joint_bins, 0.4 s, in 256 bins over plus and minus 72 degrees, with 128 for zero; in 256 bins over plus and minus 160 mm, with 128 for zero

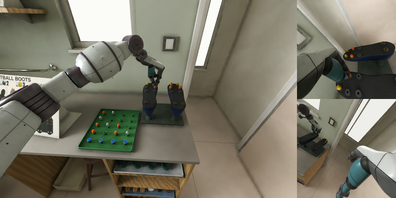R joints 105 82 -17 124 -84 110 -142, 466 -433 470, 0 0 -100, 100 0 0, 119, tips 21 -14 152, 30 130 154, 6 130 155. L joints 110 27 -64 80 84 -71 -13, 863 -5 185, 1 -2 -100, -48 88 -2, 0, tips 20 -50 153, 26 -63 155, 9 -54 82. Torso joints 368. Base. Head 3 36. Camera 241 5 514, 81 4 -59, 5 -100 0

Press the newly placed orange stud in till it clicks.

128 128 128 128 129 128 128 255 128 128 128 128 128 128 128 128 128 130 128 129 128 129 125 129 12 126 157 135 124 98 137 128 128 135 128 128 128 128 128 128
